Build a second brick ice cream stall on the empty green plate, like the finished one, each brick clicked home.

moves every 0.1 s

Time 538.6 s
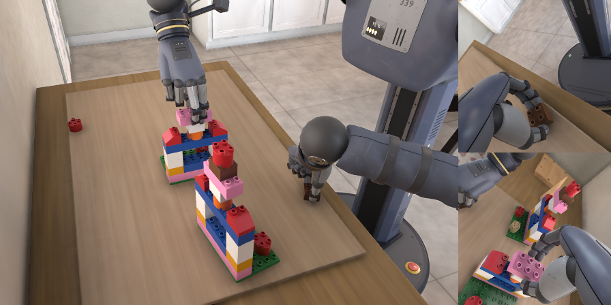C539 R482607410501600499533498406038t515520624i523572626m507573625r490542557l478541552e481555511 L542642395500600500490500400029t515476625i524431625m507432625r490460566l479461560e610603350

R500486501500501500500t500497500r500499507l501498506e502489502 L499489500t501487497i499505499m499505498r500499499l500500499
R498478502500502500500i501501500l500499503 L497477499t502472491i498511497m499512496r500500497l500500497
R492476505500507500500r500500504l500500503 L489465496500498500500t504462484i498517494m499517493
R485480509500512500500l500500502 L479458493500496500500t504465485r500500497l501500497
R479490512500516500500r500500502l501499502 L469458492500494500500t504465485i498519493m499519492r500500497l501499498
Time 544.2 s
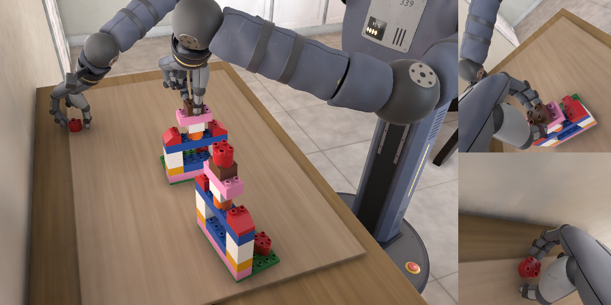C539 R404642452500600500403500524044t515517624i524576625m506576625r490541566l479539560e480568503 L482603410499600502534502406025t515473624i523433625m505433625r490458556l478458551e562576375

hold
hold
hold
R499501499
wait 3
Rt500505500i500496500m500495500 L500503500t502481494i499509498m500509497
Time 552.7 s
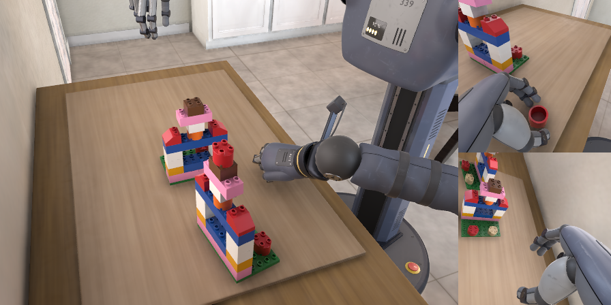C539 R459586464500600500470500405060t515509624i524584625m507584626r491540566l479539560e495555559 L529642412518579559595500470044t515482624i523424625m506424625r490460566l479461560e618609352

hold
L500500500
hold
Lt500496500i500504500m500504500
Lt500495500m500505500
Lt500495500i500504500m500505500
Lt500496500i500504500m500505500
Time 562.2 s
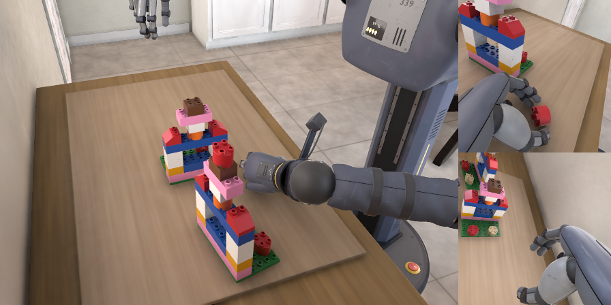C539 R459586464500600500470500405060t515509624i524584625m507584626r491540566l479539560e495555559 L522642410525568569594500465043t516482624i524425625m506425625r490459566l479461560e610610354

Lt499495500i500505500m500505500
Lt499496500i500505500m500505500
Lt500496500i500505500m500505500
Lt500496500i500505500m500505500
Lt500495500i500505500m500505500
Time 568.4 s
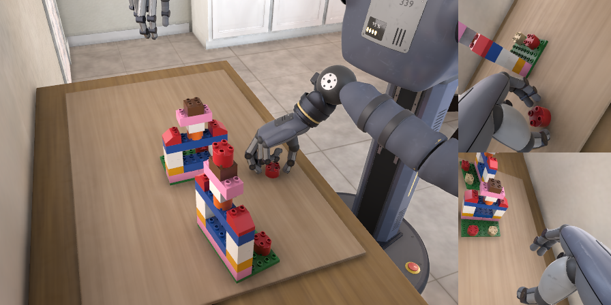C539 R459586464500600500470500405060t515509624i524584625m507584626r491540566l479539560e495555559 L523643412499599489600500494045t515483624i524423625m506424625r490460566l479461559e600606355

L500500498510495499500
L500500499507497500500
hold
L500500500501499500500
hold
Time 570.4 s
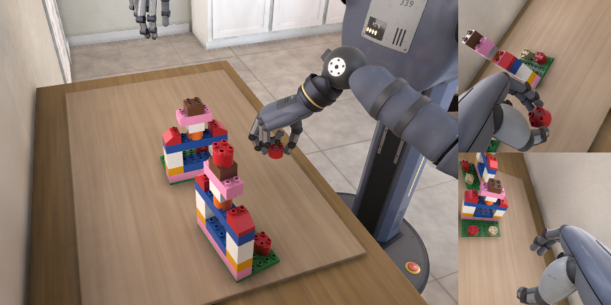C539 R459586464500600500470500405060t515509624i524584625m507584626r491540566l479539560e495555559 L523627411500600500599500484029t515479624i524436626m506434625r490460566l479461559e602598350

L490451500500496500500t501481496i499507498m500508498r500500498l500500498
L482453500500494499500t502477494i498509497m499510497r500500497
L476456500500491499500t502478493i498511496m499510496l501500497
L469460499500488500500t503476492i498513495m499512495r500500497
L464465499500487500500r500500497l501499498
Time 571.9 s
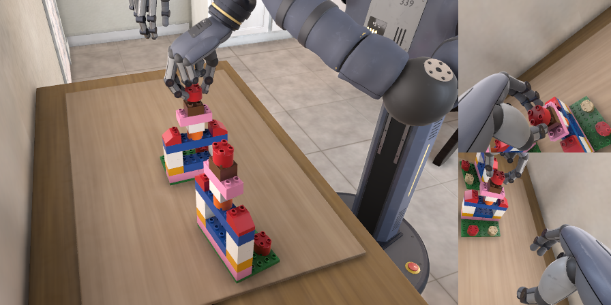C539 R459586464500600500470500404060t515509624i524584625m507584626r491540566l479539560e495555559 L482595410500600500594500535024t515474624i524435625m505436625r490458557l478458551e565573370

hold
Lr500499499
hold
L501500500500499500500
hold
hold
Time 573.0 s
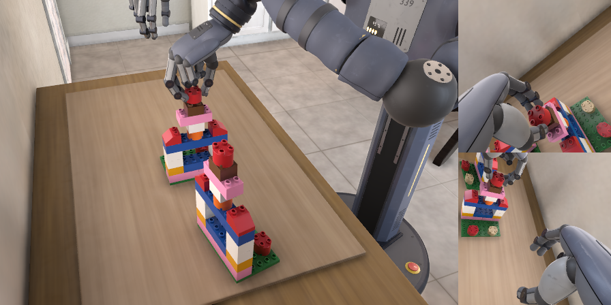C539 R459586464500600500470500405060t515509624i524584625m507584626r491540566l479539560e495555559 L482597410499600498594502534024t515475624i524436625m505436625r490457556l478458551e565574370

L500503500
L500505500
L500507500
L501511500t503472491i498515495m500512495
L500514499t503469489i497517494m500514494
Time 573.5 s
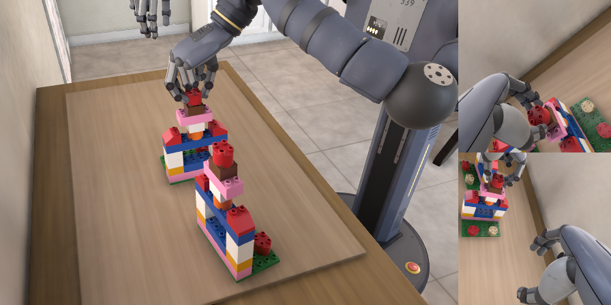C539 R460586464500600500470500405060t515509624i524584625m507584626r491540566l479539560e495555559 L482598410498600498594503534024t515474624i524436625m505436624r490457556l478458551e566575370

L500514499t504466487i497519493m500516493
Lt504465486i497517494m500515493
L500508500
L500505500
hold
L500505500
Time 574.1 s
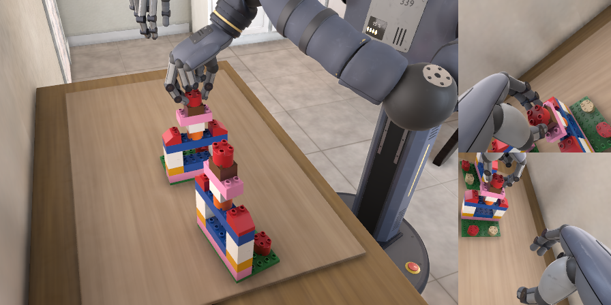C539 R459586464500600500470500405060t515509624i524584625m507584626r491540566l479539560e495555559 L482598410498600498594503534023t514474624i523435625m505436624r490457556l478458551e566575370

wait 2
L500503500t503474491i498513495m500512495
L500500500t501491498i499505499m500504499
Lt500501500i500499500m500499500
L500500500t500502500i500498500m500498500
Lt500503500i500497500m500497500
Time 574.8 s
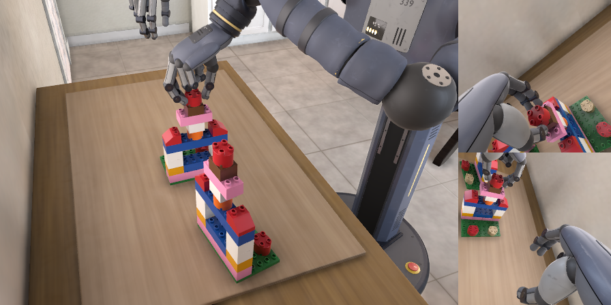C539 R459586464500600500470500405060t515509624i524584625m507584626r491540566l479539560e495555559 L482598410499600498594502534028t514477624i524433625m505434625r490457556l478458551e565575370

L501499500t500503500i500496500m500496500
L500498500t500510500i500488500m500487500r500500503l500502504
L500496500t501517500i500481500m501480500r500501504l500501503
L502490500t501516500i500483500m501483500r500502507l501502506
L506484501m501490500r500501504l500500503e501488497
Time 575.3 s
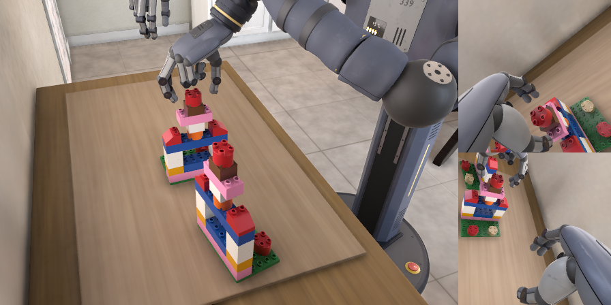C539 R459586464500600500470500405060t515509624i524584625m507584626r491540566l479539560e495555559 L482596410499600498594502534063t515492624i524415625m506415625r490459560l478460555e565574370

L517481503i500496500r500499504l500500503
L528482505r500500502l500500502
L538486506r500500502e514485483
L543492508500500500500e517486481
L543495508r500501501l501500501
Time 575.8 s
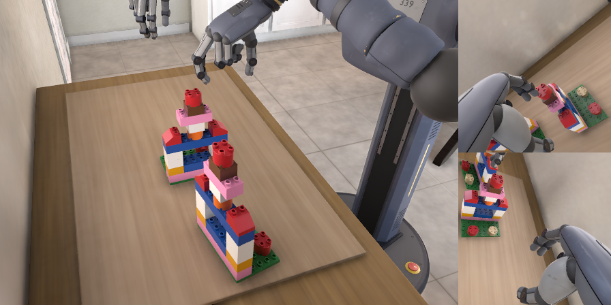C539 R459586464500600500470500404060t515509624i524584625m507584626r491540566l479539560e495555559 L500588414498600498594503534070t515496624i524411626m506411625r490459565l478460558e571567364

L539498507r500501501
L529498505e510492491
L519499504r500500501l500501501e509485492
L510499502e505489496
Le502498498
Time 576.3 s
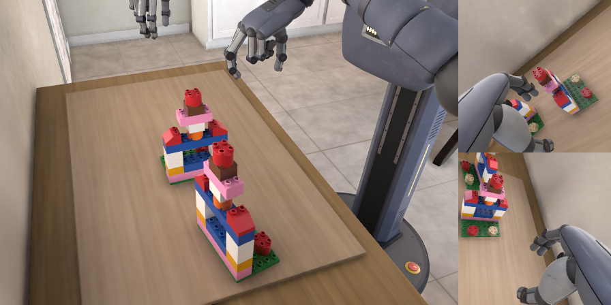C539 R459586464500600500470500404060t515509624i524584625m507584626r491540566l479539560e495555559 L512587416498600498594503534071t515496624i524411626m506411625r490460566l478461560e576563359

hold
hold
hold
hold
hold
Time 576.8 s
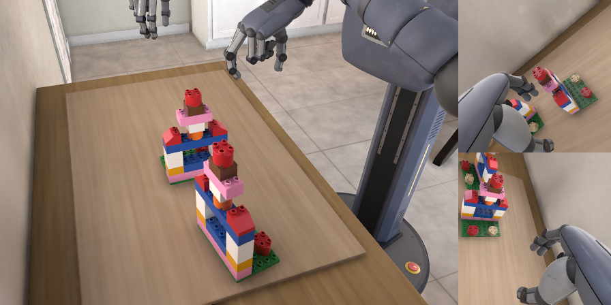C539 R459586464500600500470500405060t515509624i524584625m507584626r491540566l479539560e495555559 L512587416498600498594502534070t515496624i524411626m506411625r490460566l478461560e576563359

hold
hold
hold
hold
hold
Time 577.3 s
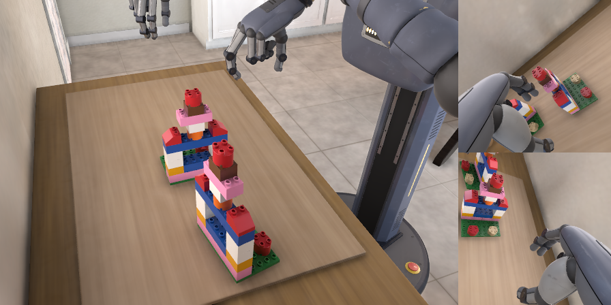C539 R459586464500600500470500405060t515509624i524584625m507584626r491540566l479539560e495555559 L512587416498600498594502534070t515496624i524411626m506411625r490460566l478461560e576563359

hold
hold
hold
hold
hold
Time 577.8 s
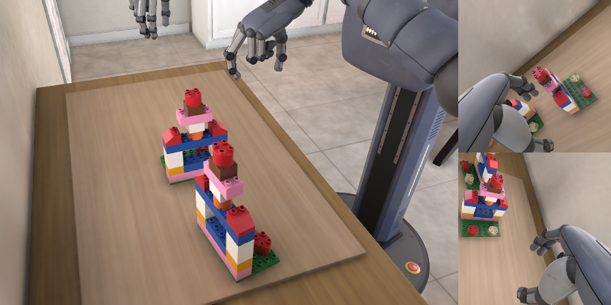C539 R459586464500600500470500405060t515509624i524584625m507584626r491540566l479539560e495555559 L512587416498600498594502534070t515496624i524411626m506411625r490460566l478461560e576563359

done
